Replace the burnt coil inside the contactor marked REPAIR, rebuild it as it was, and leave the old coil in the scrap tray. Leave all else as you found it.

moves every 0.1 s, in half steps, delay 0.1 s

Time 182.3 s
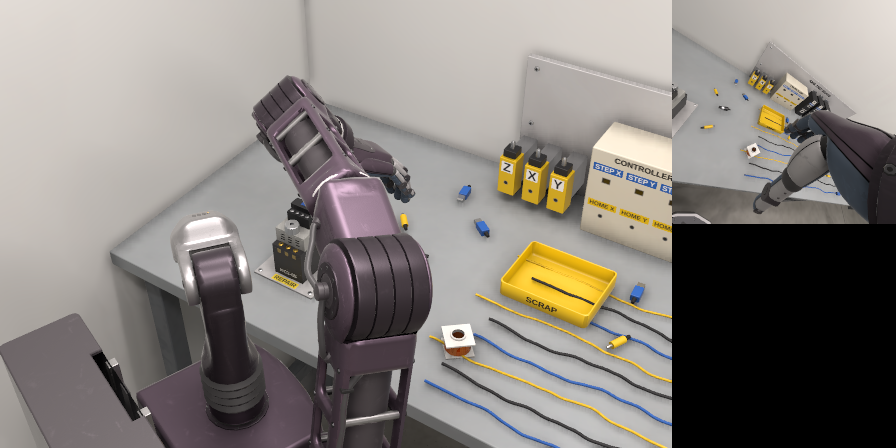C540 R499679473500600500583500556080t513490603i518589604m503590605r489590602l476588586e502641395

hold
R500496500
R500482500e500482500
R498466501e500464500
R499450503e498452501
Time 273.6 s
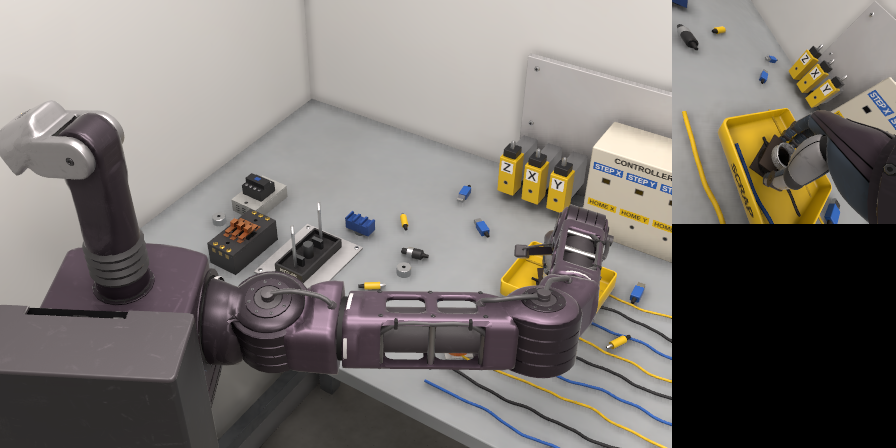C540 R574754517500600500509500600039t513512606i519565607m502563607r489577602l477578590e549697434

Rt500488498i499512498m501514498r500510500l500509495
Rt500492499i499508499m501511498l500506497
Rt500496499i499504499m501506499r500502500l500502499
Rm500500499r500496500l500498501
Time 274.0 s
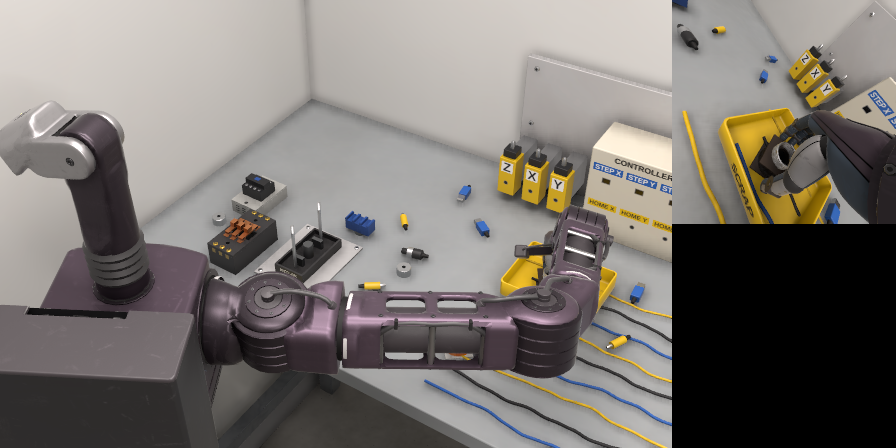C540 R574754517500600500509500600059t513503605i518575606m503575605r489587602l477585587e549697434

R496492500t500501500i500499500m500498500r500492500l500495502
R496484500t500501500r500491500l500493503
R497480502i500499500r500492500
R497482502l500494502
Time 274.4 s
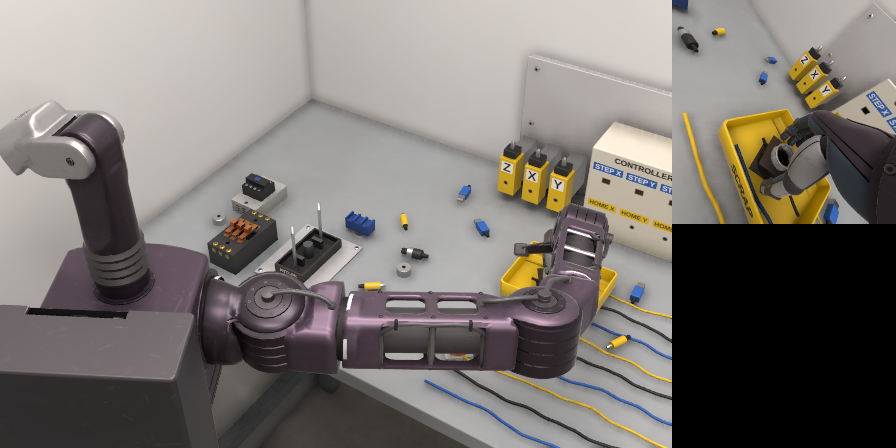C540 R574752517500600500509500600057t513504605i518574606m503574605r489578602l477579590e549697433

Rl500496502
Rr500499500l500498501
hold
hold
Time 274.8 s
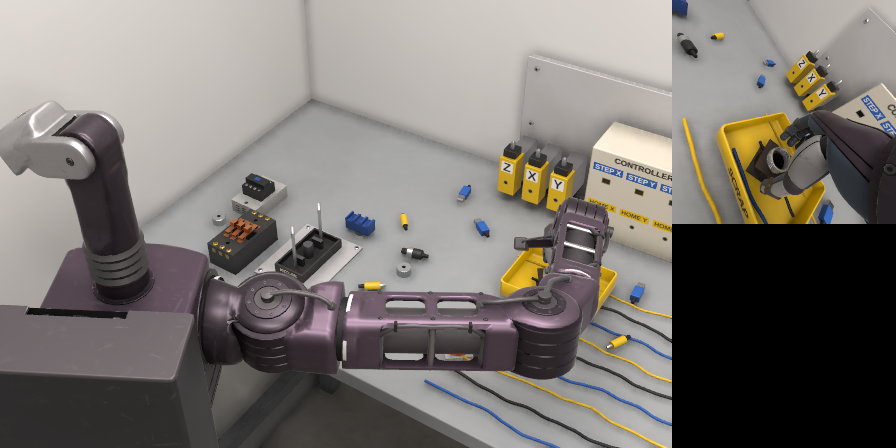C540 R574751518500600500509500600056t513505605i518574605m503574605r489575602l477576591e549697433

Rt500511500i500489500m500488500r500488500l500488500
hold
Rt500511500i500489500m500488500r500488500l500490499
Rt500510500i500489500r500492500l500492499
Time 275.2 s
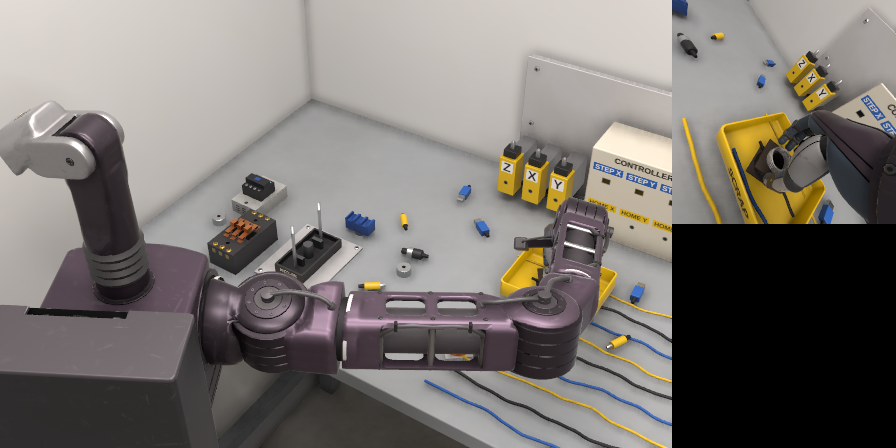C540 R574751518500600500509500600038t513514605i518564606m503564606r489564602l477564592e549697433

Rt500509500i500494500m500494500l500495500
Rt500504500i500495500m500495500r500495500l500495500
Rt500501499m500499499r500494500l500495500
Rt500506498i499495499m500499499
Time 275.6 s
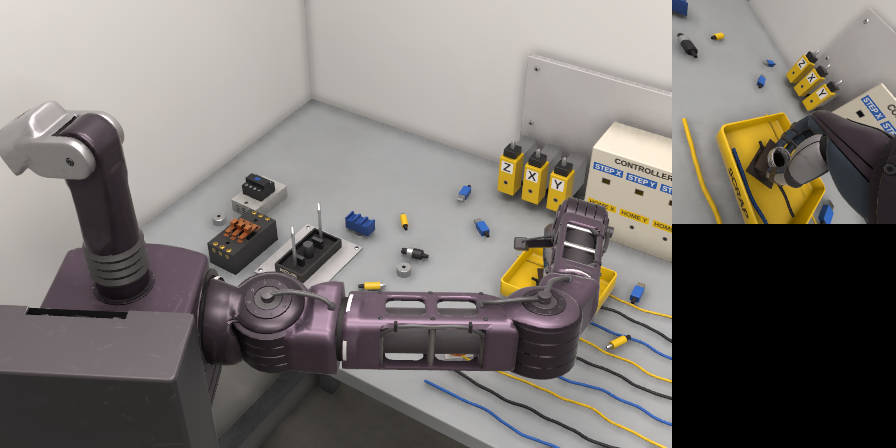C540 R574751518500600500509500600026t513519605i518558606m503558606r489557602l477558591e549697433

Rt501511497i499494498m500499499
hold
Rt501511497i500493498m500496499r500498500l500498500
Rt501511498i500492498
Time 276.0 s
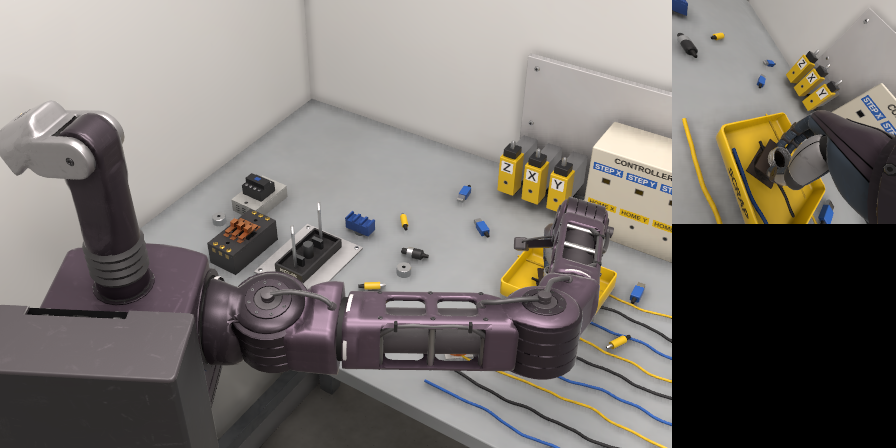C540 R574751518500600500509500600025t513521604i518557605m503559605r489553602l477554591e549697433

hold
hold
hold
R496486498t501512497m501496499
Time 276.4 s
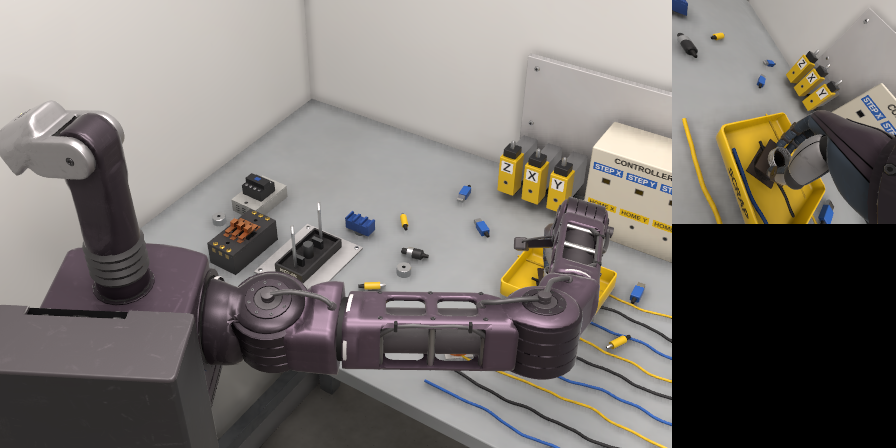C540 R574751518500600500509500600024t513521604i518557605m503558605r489551602l477553591e549697433

R489474493500498500500
R467470475500494500500
R443474457500490500500
R425482442500490500500
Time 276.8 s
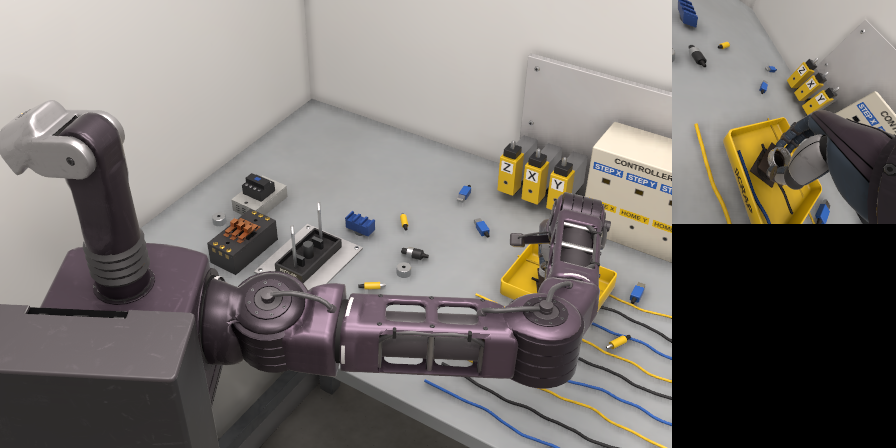C540 R570747515500600500506500600024t513521604i518557605m504558605r489551602l477553591e549697430

R416492435500488500500e484520419
R413498433500488500500e479526420
R413500433498488501500
R414502434498488501500
